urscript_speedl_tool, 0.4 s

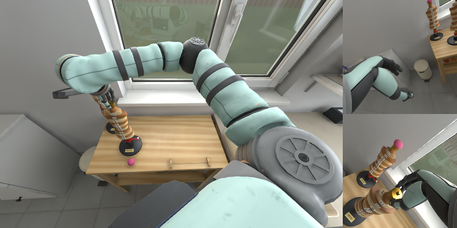R -234 317 337, 0 100 0, -21 0 98, 26, tips 13 20 105, 18 59 106, 3 58 105. L -527 277 -181, 17 98 11, 54 0 -84, 51, tips 12 -7 104, 18 -71 105, 3 -71 105. Base. Head -33 45. Camera 683, 2 74 67, 100 -3 0

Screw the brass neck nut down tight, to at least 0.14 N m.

speedl(in_tool([-0.001, -0.001, 0.001, 0.00, 0.00, -1.75]), a=5) # right
rq_move(142) # right
set_thumb([0.000, -0.012, 0.000]) # right
set_index([0.000, 0.007, 0.000]) # right
set_middle([0.000, 0.011, 0.000]) # right
speedl(in_tool([0.001, 0.000, 0.000, 0.00, 0.00, 0.00]), a=5) # left
rq_move(93) # left
set_thumb([0.000, 0.000, 0.000]) # left
set_index([0.000, 0.000, 0.000]) # left
set_middle([0.000, 0.000, 0.000]) # left
set_base([0.000, 0.000, 0.000])
set_head([0.00, 0.00])
